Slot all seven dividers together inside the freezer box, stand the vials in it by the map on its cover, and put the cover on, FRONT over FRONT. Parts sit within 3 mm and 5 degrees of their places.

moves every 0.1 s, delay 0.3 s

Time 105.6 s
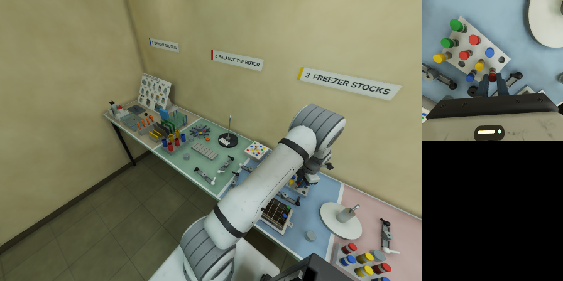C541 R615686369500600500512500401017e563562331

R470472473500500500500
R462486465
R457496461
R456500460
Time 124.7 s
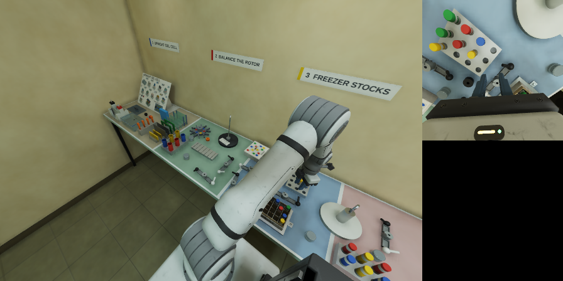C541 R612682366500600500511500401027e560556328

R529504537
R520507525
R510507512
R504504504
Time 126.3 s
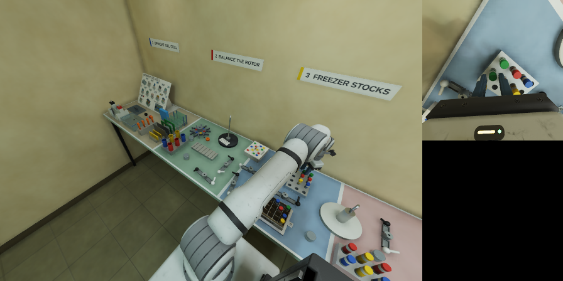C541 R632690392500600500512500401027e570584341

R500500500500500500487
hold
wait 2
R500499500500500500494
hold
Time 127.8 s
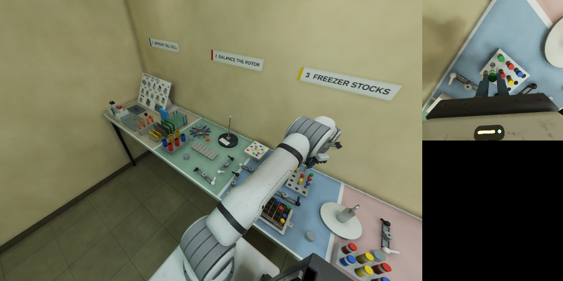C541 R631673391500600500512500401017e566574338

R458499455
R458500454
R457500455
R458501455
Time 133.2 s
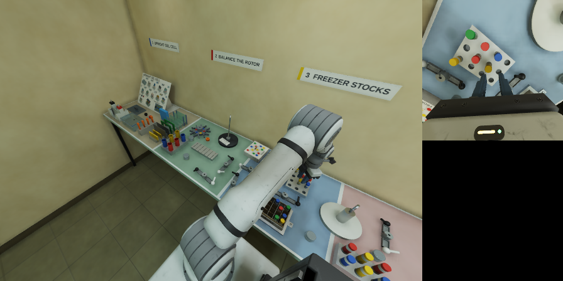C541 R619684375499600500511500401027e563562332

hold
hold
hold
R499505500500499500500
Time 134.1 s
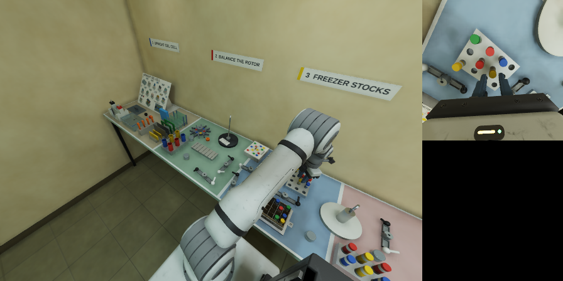C541 R620687377500600500512500401027e565566334

hold
hold
R500500500500500500487
hold
hold
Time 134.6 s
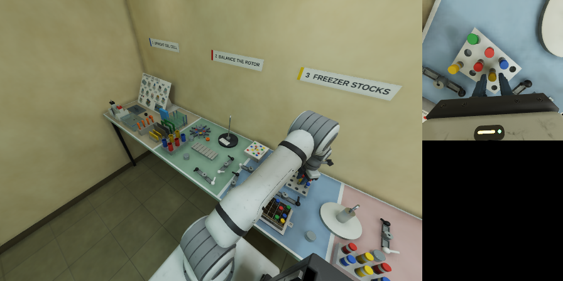C541 R620690377500600500512500401027e566568334

hold
R500494500500500500495
R500483500
R500467500
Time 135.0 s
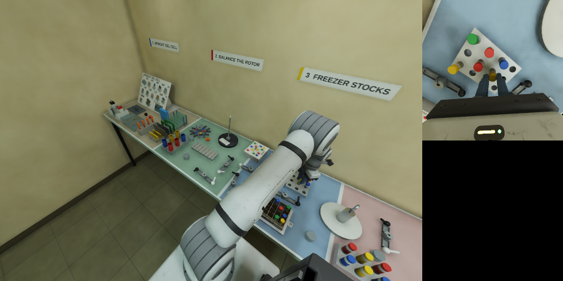C541 R620690377500600500512500401017e566568334

R499452500
R491449494
R477459482
R463475470
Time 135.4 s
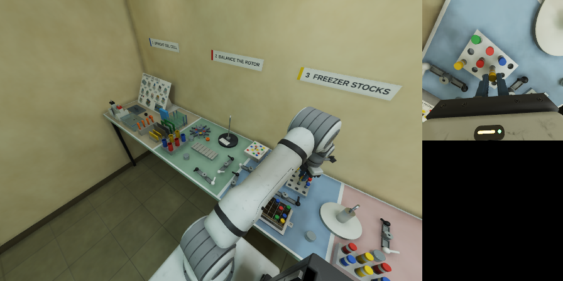C541 R620679377500600500512500401017e562562332

R455488463
R452496462
R452500461
R452500461
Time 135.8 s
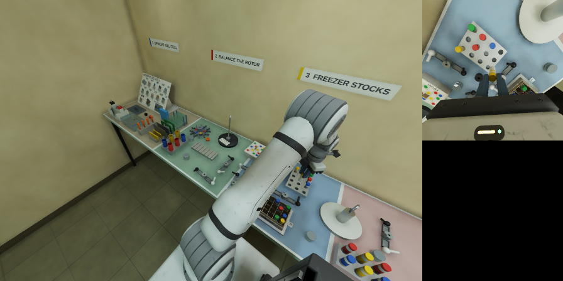C541 R610667369500600501512500401017e555550326

R452500461
R452501462
R452502461
R459509467
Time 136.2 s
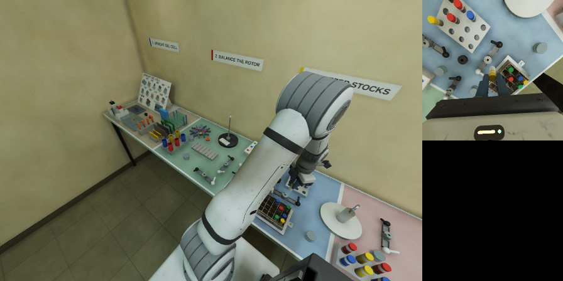C541 R591666353500600501512501401017e544538317

R471522476
R485530488
R494527495
R499517499
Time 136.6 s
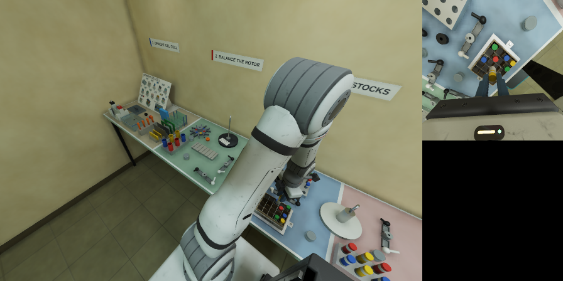C541 R574669339500600501512501401017e535530310

hold
hold
hold
hold
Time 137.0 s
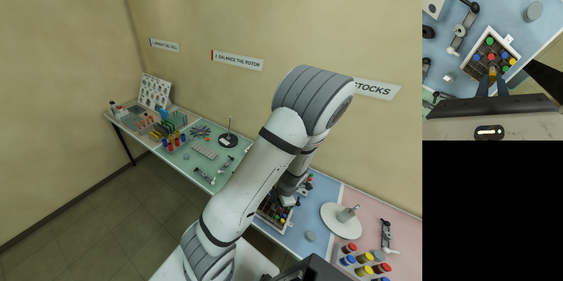C541 R571678337500600500512500401017e540534313

R500500500
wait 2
R500508500500501500500
R500516501
R500524501
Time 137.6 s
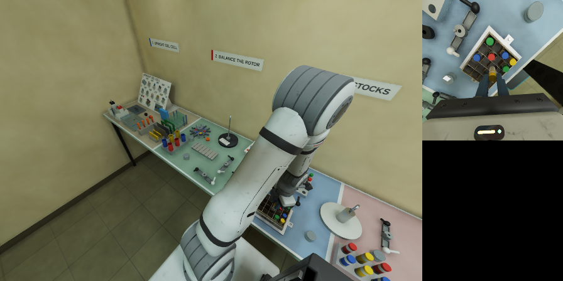C541 R571678337500600500512500401017e540534314

R500525500
R499521499
R500514500
hold
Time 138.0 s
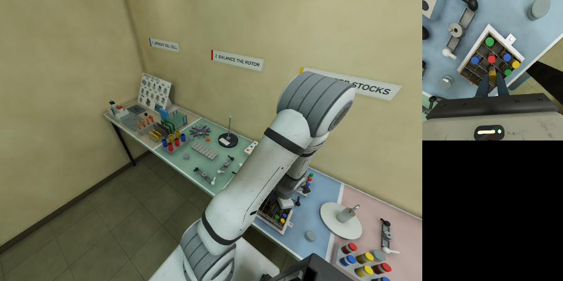C541 R571685337500600500511500401017e544538316

R500502500
hold
hold
R500501500500500500510
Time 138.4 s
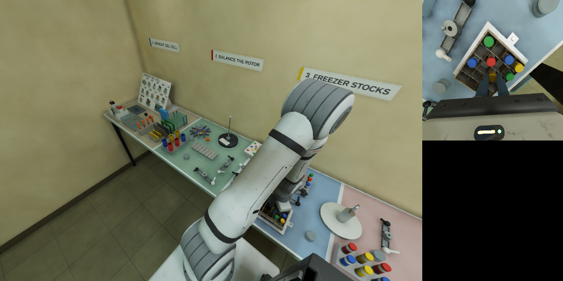C541 R571690337500600500511500401017e549542320

hold
hold
hold
R500495500
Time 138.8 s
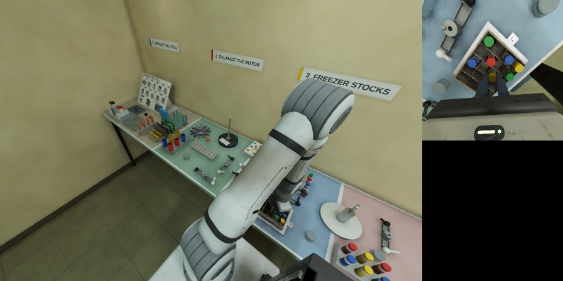C541 R571690337500600500512500401026e549542320

R500486500
R508480509
R521481524
R532488537
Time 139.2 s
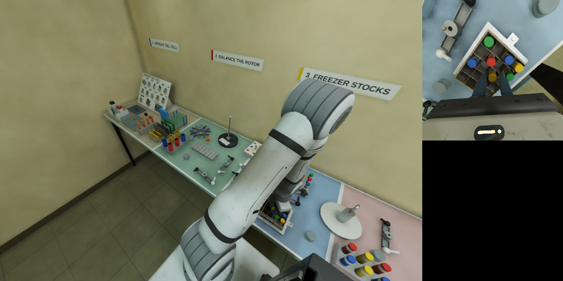C541 R571689337500600500512500401027e548542319

R537495542
R538498543
R538499544
R538499544
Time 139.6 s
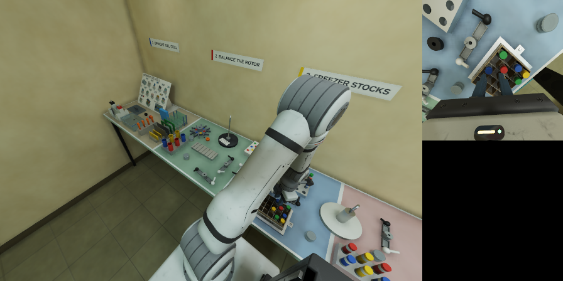C541 R580683347500600500511500401027e546540319

R537500543
R538500543
R538500543
R538500543
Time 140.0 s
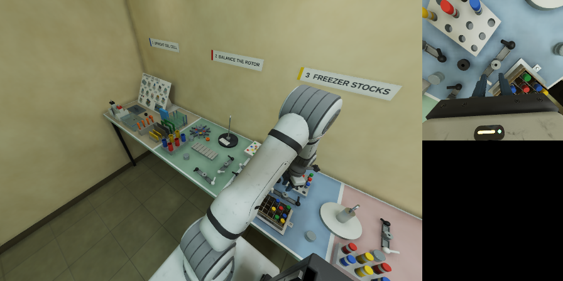C541 R597682367499600500511500401027e553550329

R537500543
R536500541
R534501539
R528503531
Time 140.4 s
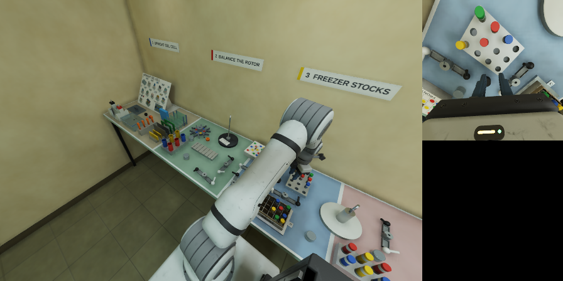C541 R610682382499600500511500401027e558559335

R519504521
R510504511
hold
hold
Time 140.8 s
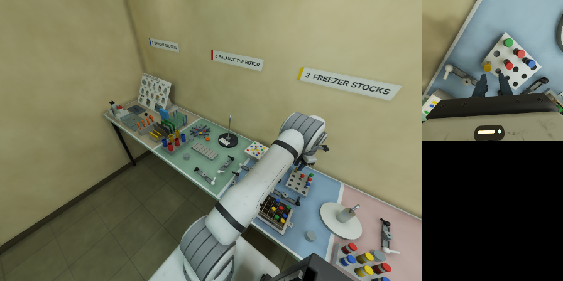C541 R622683396499600500511500401027e563574342

hold
R500499500
hold
hold
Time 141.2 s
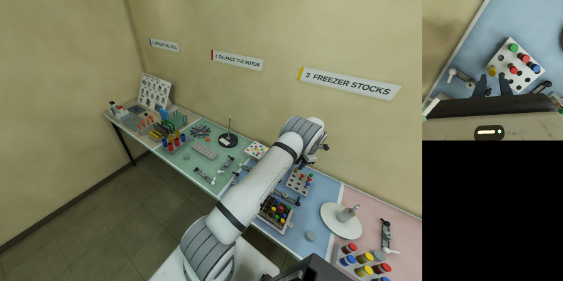C541 R624684398500600500511500401027e565578343

R501506501
R501512501
R501516500
R501513500
R500508500
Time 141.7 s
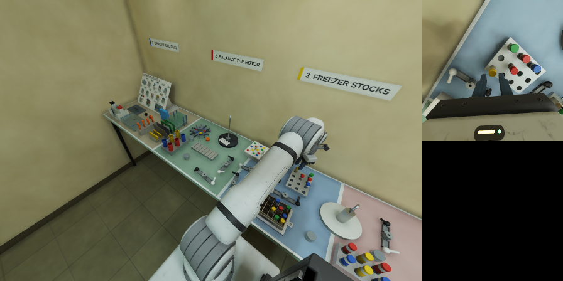C541 R624685398500600500511500401027e565578343

hold
hold
hold
hold
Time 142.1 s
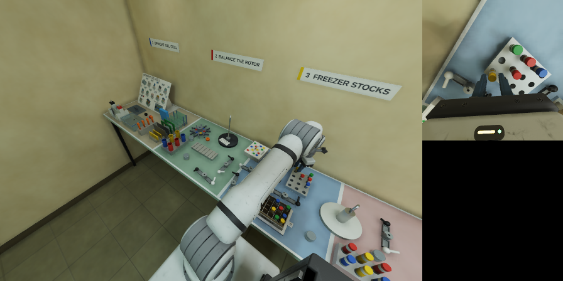C541 R624690398500600500511500401027e566582344

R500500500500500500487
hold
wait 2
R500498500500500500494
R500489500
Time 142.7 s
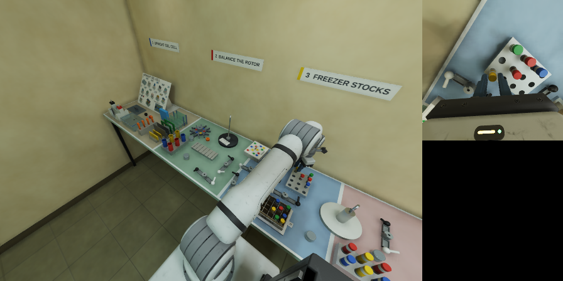C541 R624690398500600500511500401017e566582344

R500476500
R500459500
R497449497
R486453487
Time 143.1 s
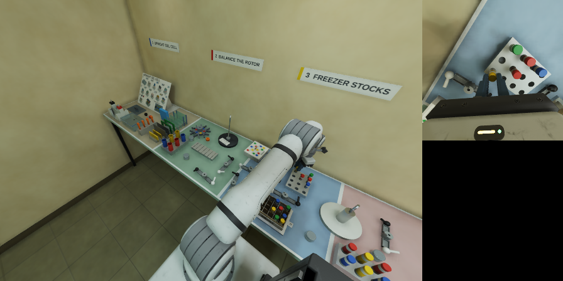C541 R624689398500600500511500401017e566581344

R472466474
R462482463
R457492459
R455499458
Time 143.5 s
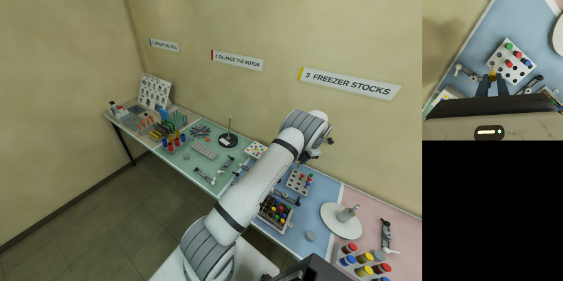C541 R623671396500600501511501401017e561569340

R455500458
R455500457
R455500457
R455500458
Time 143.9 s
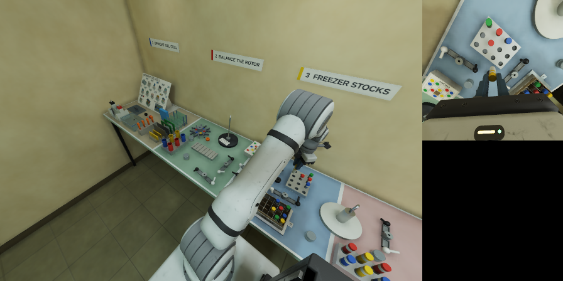C541 R607667381500600501511501401017e551551331

R455501458
R456501458
R458504460
R467515469
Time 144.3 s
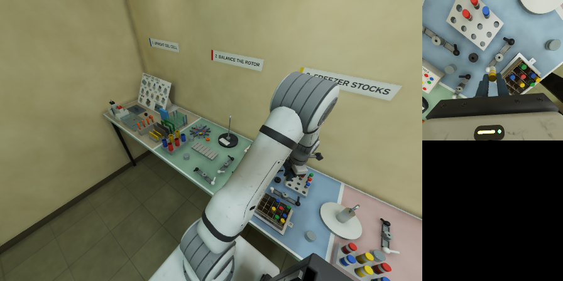C541 R589666364500600501511501401017e542538321

R479528481
R491530492
R498523498
R500511499
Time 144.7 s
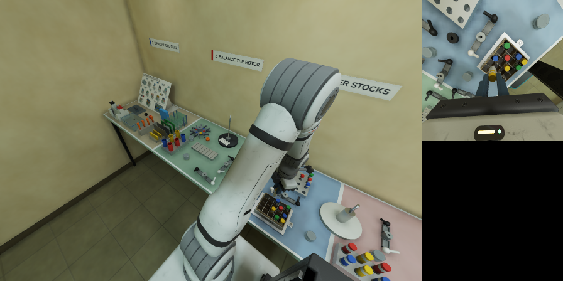C541 R573669348500600501512501401017e535532314

R500504500
hold
hold
hold
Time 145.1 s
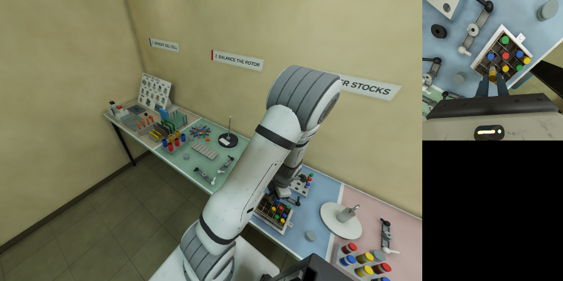C541 R570678346500600500512500401017e539536318

R500507500
R500515500
R500523500
R500526500
R500522500
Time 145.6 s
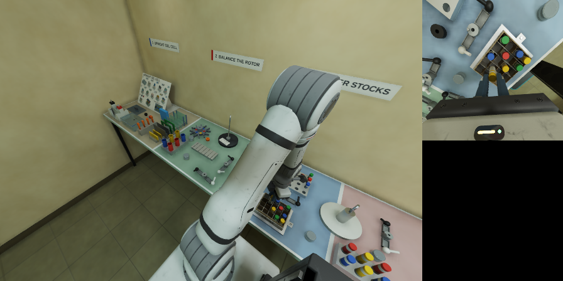C541 R570679346500600500512500401017e540536319

R500514500
R500506500
hold
hold
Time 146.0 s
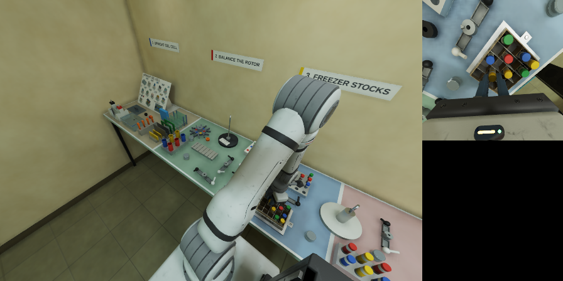C541 R570688346500600500511500401017e546542324

R500501500499500500510
hold
hold
hold
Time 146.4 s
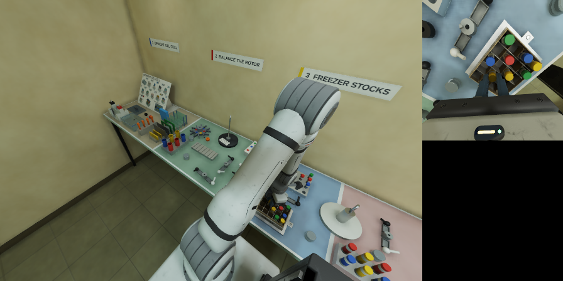C541 R570690346500600500511500401017e546543325

R500495500
R500486500
R509481506
R525482517
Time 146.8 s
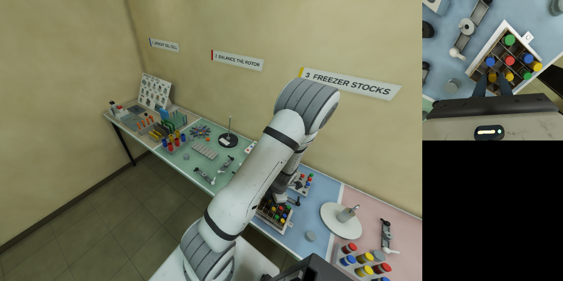C541 R570690346500600500511500401027e547543325

R540488527
R546494531
R547497532
R547499532
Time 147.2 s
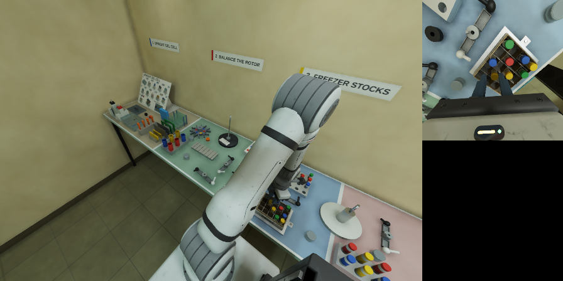C541 R575684349500600500512500401027e545541323

R547500532
R547500532
R547499532
R547500532
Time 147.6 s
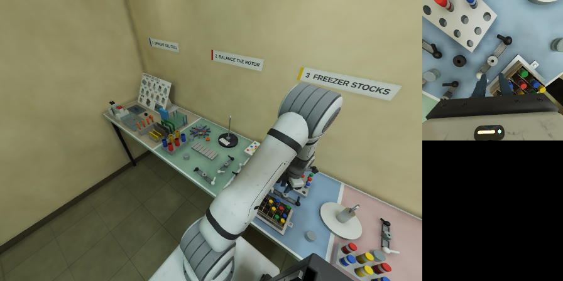C541 R593682361500600499511499401027e551548327

R545501531
R542502528
R534503523
R523504515
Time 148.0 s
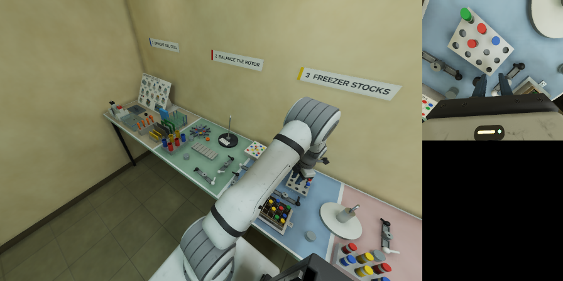C541 R614682376499600499511499401027e562562333

R511504508
R504502503
hold
hold
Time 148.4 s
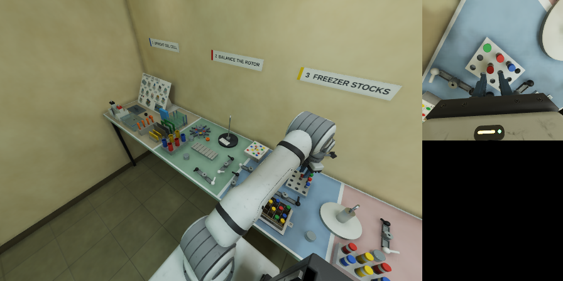C541 R625684384499600499511499401027e566571336

hold
hold
R500506500
R500512500
R500515501
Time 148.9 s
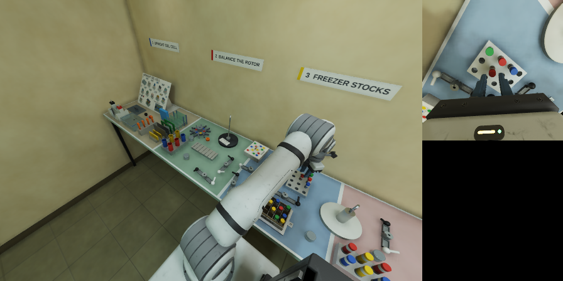C541 R626684384500600500511500401027e566572337

R500512501
R500507500
R500503500
hold
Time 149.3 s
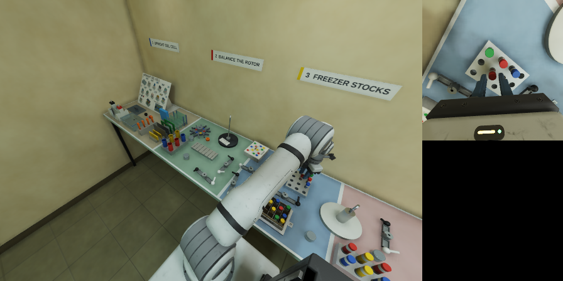C541 R626689385500600500511500401027e567574337

hold
R500500500501499500487
hold
R500500499500500500500
hold
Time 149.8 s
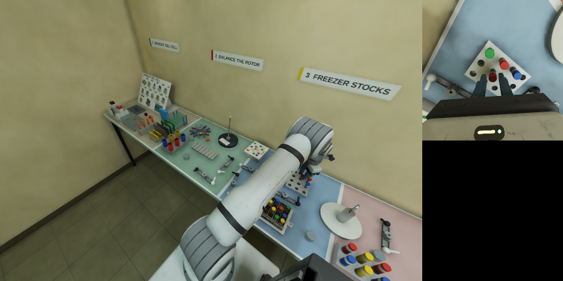C541 R626690385500600500512500401027e568576338

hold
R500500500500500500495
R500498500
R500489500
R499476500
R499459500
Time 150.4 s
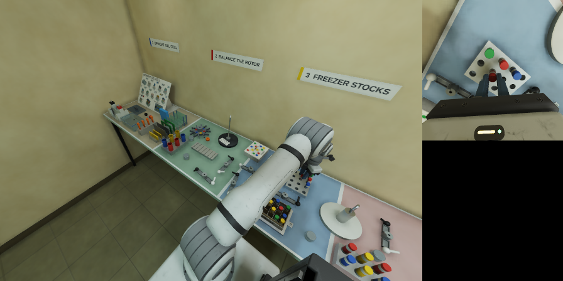C541 R627690385500600500512500401017e568576338

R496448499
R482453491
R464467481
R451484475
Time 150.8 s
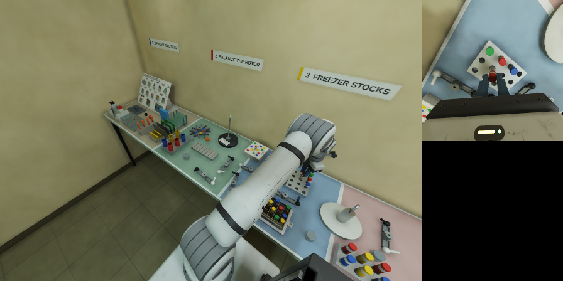C541 R626682384500600500512500401018e566570336

R446493473
R444499472
R444500472
R445500472
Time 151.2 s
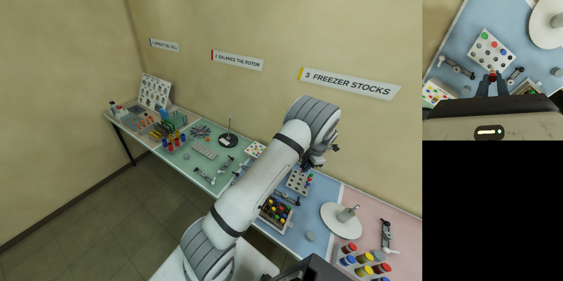C541 R615667378500600500512500401017e556554330

R445501472
R445501472
R447504473
R458515479
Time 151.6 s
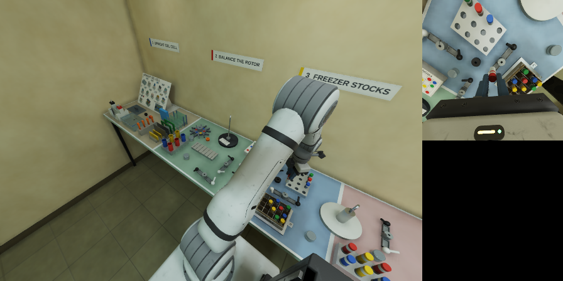C541 R593667367500600500512500401017e544541324

R473526486
R487528494
R496522498
R499512500
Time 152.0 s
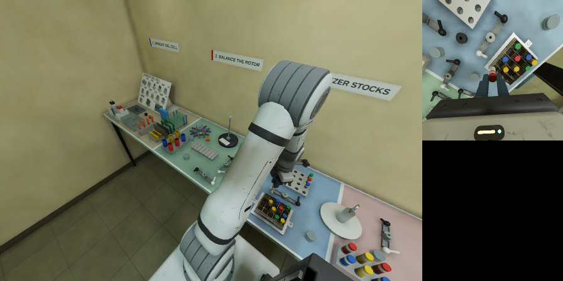C541 R573669357501600500512500401017e535534319

hold
hold
hold
hold
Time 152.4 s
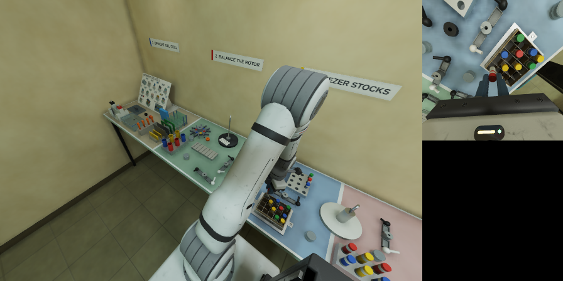C541 R569678355500600500512500401017e538537323

R501508500
R501516500
R501523500
R500525500
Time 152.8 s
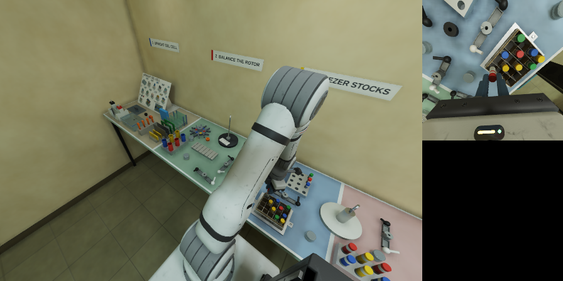C541 R569678355500600500512500401017e538537323

R500521500
R500514500
R500506500
hold
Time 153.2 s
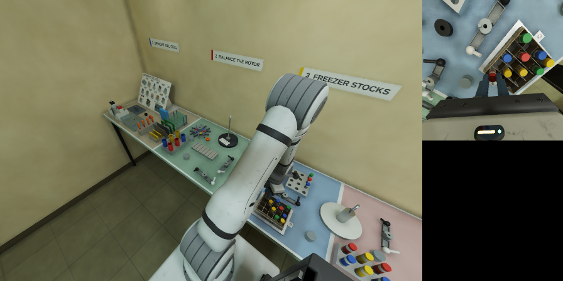C541 R569687355500600500512500401017e542542327

hold
R500501500
R500501500500500500510
hold
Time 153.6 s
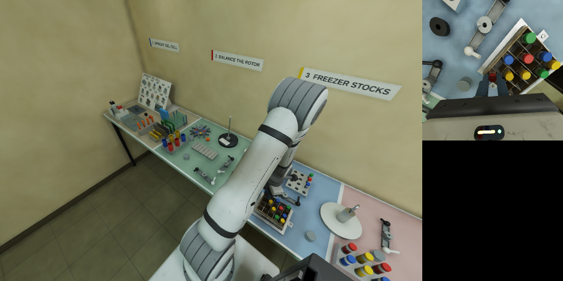C541 R569690355500600500512500401017e544544329

hold
hold
R500499500
R500491500
R502483501
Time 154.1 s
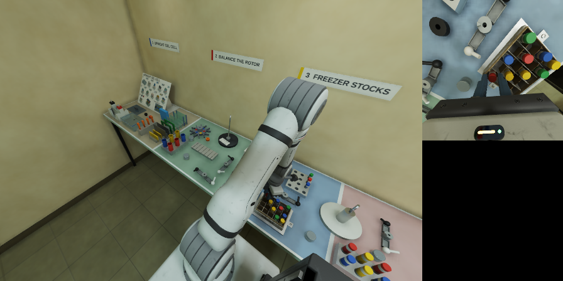C541 R569690355500600500512500401027e544545329

R518480507
R537484513
R551491518
R554496519
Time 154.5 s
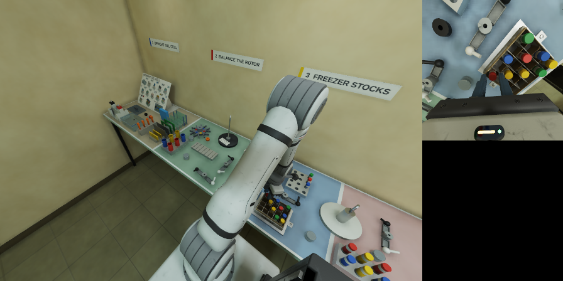C541 R570687355500600500512500401027e543543328

R553498520
R554499520
R554500520
R554500519
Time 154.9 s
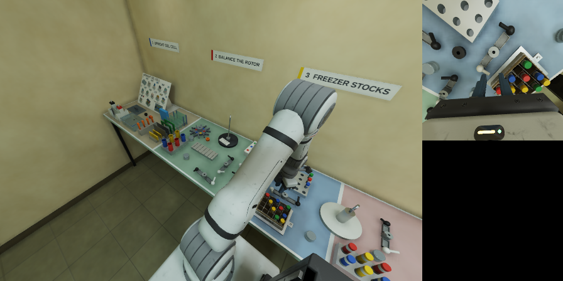C541 R589682362500600500512500401027e551548328

R553500519
R553500519
R551501519
R546502517
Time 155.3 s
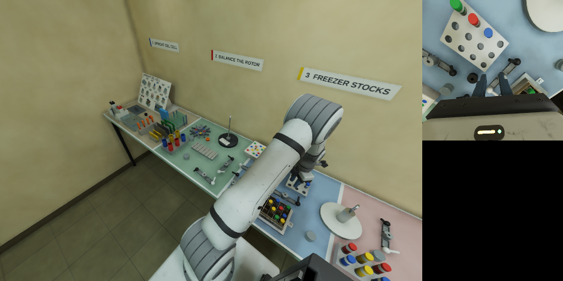C541 R608682369499600500512500401027e558556330

R534504512
R521505507
R509503504
hold
